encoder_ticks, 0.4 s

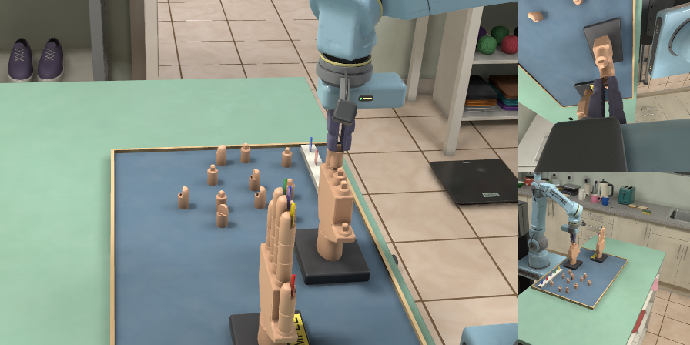R joints 3 2 -16 105 -25 87 46, 413 -113 194, 0 0 -100, -100 1 0, 6. Torso joints 407. Camera 676 782 688, -15 -85 -51, -99 15 5
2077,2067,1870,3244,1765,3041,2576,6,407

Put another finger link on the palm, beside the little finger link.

2078,2070,1870,3256,1773,3022,2583,0,406
